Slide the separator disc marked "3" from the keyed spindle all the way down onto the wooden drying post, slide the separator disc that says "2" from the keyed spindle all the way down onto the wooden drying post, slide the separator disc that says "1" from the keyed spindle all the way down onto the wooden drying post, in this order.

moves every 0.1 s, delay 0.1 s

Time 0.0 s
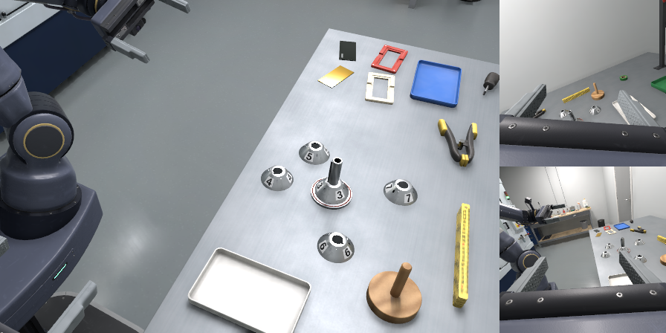C545 R447616332538507592591516461110e364569303 L469606444581507442445540427110e376566425

hold
L500500501
R499500500 L502501503499500501500
L505503507497500503500e504498509
R499499501 L509506511495499505500e507498515
L513509514493499508500e511497519
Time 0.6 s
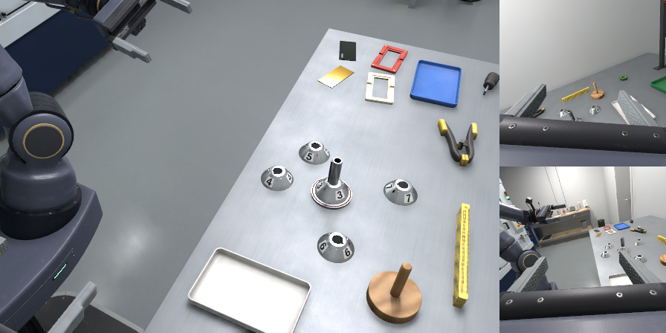C545 R447616332538507592591516461110e364569303 L470606445581507442444538426110e377566427

L517513517491499510500e517496524
L522517519491498512500e522496528
L527522520490498515500e527496530
L531527519490497517500e533497530
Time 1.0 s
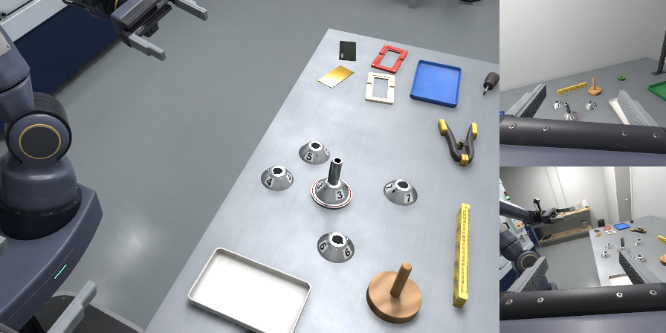C545 R447616332538507592591516461110e364569303 L477611451581512442441521422110e383565436

L535532518490497519500e539499529
L538537516491497521500e545501526
L540541512493497523500e550503521
L542544508496496523500e553504514
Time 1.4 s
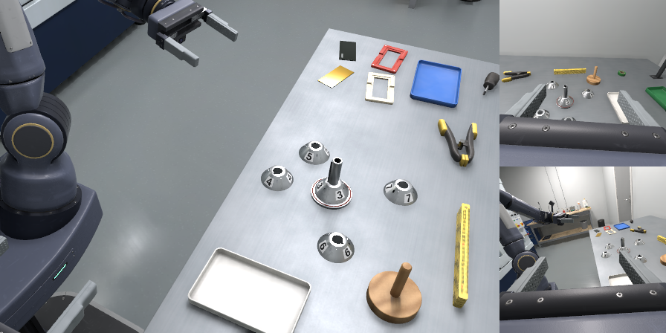C545 R447616332538507592591516461110e364569303 L491624458578525442442494419110e400564448

L543545503498496523500
L544545498501496523500
L543543494504495521500e556510489
L543540490507495519500e555511479
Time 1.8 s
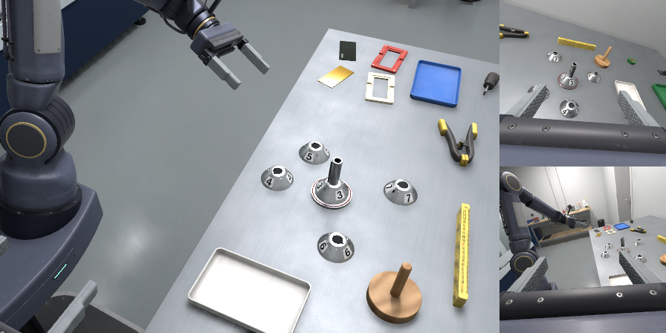C545 R447616332539507592591516461110e364569303 L509643460568548444451473417110e423567451

L543535485509496517500e552512470
L541529483511495514500e545513467
L540523479512496511500e538513461
L538516476513497508500e532513457
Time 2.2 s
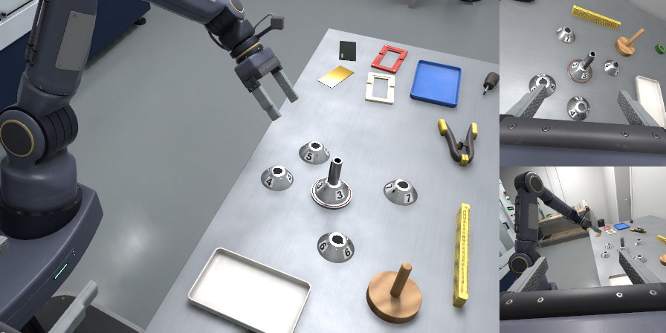C545 R447616332539507592591516461110e364569303 L527658454557569455463472411110e444572441

L535510474512497505500e525513457
L532505472512498503500e519513457
L529501472511498501500e514512459
L525498474510499499500e509511464
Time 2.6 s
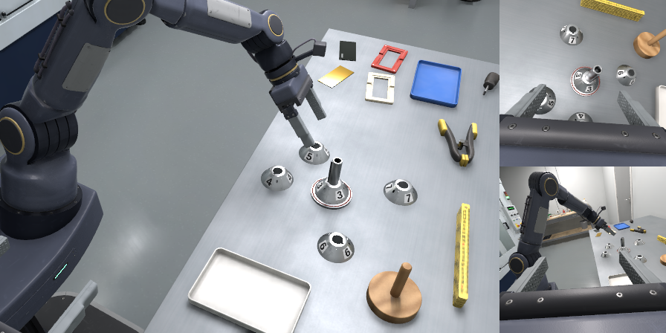C545 R447616332539507592591516461110e364568303 L542663444551581470468485406110e455577423

L521496476508499498500e506509469
L516496479507500498500e503508475
L511496484505500498500e502506481
L506498491
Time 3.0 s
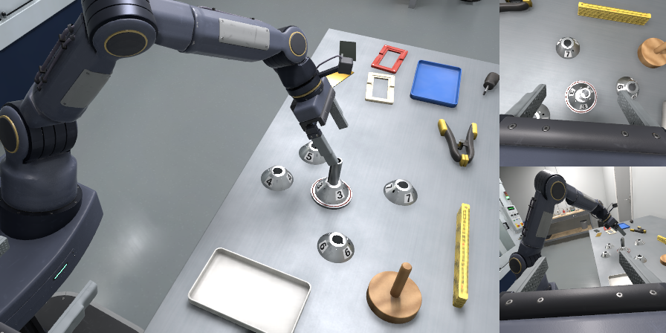C545 R447616332538507592591516461110e363568303 L551662433553583480469497405110e458581410

L502498496501500499500
hold
hold
hold
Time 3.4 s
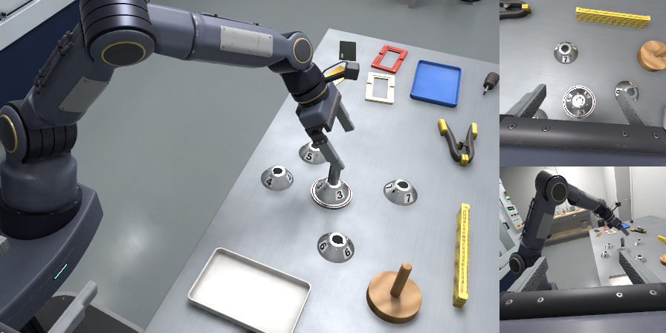C545 R447616332538507592591516461110e363568303 L553662431554583483469500405110e458582407

hold
hold
hold
L498499501
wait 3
L499506500500500500473
L499515501
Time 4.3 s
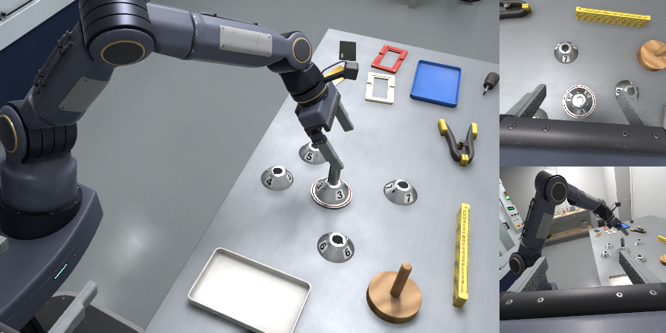C545 R447616332538507592591516461110e364568303 L553662431554583483469500405110e458582407

L499527501
L499534501
L499537501
L499536501
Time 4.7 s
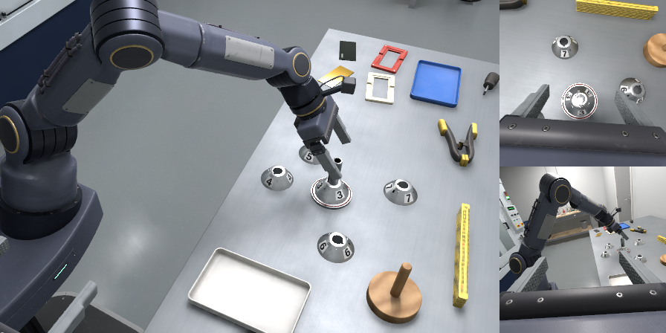C545 R447616332538507592591516461110e364568303 L553672431553583483469500405093e462585408

L499533501e515515502
L499528501
L499524501
L500520501
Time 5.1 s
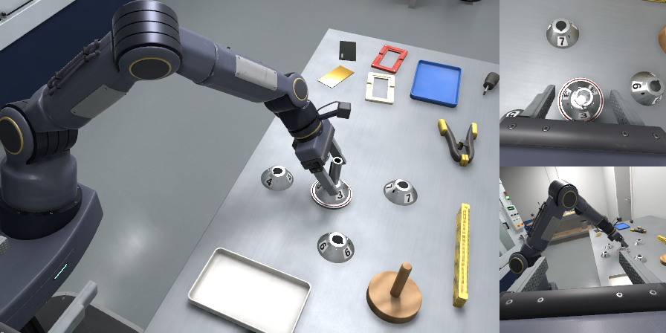C545 R447616332538507592591516461110e363568303 L553686431553583483469500405083e467590410

L500517501
L499513500
L499509500
L499506500
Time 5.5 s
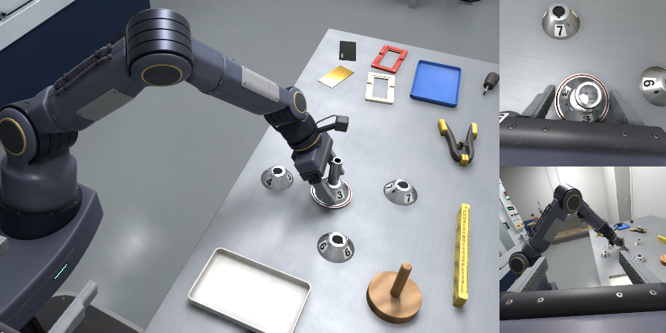C545 R447616332538507592591516461110e363568303 L553693431554583483469500405083e471594411

L499503500
hold
hold
L499498500
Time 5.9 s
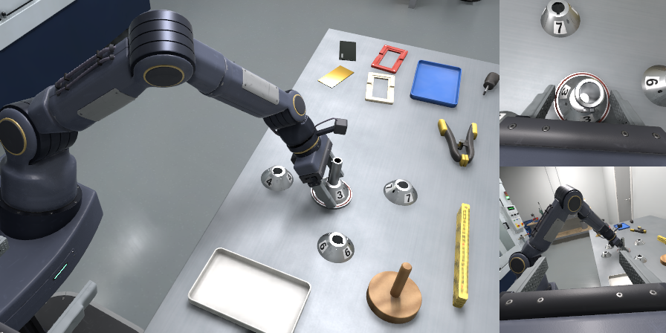C545 R447616332538507592591516461110e364568303 L553695432554582483469500405083e471594412

L499495500
L499494500
hold
hold
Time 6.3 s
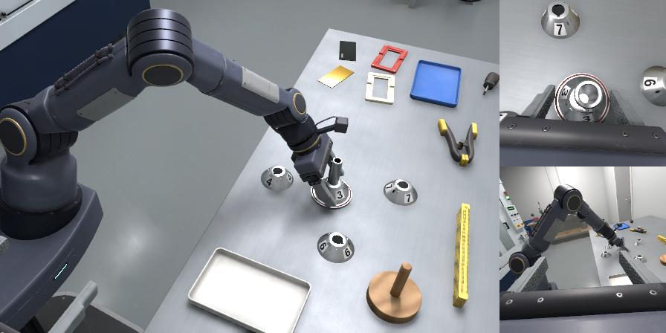C545 R447616332538507592591516461110e364569303 L553693431554583483469500405083e471594412

hold
L499499500500500500497
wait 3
L499499500500500500497
hold
